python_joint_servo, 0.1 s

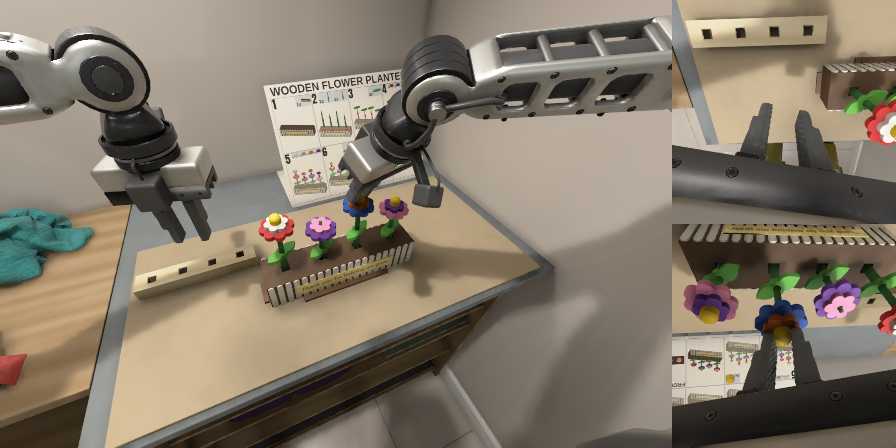R joints 112 48 -107 120 -97 65 50, 455 -133 1020, 41 19 -89, -42 91 0, 17. L joints 108 36 -102 103 103 -86 60, 428 128 1011, 0 0 -100, -9 -100 0, 26. Torso joints 409. Base. Head -13 44. Camera 119 -18 1287, 70 -16 -69, -22 -98 0
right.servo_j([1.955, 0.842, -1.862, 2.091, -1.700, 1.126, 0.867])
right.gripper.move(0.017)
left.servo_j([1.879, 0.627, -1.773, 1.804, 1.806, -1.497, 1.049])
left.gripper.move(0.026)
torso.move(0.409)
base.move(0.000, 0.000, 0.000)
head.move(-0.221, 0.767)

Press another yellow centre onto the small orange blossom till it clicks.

right.servo_j([1.949, 0.840, -1.867, 2.083, -1.691, 1.131, 0.859])
right.gripper.move(0.000)
left.servo_j([1.879, 0.625, -1.772, 1.800, 1.808, -1.499, 1.047])
head.move(-0.222, 0.766)
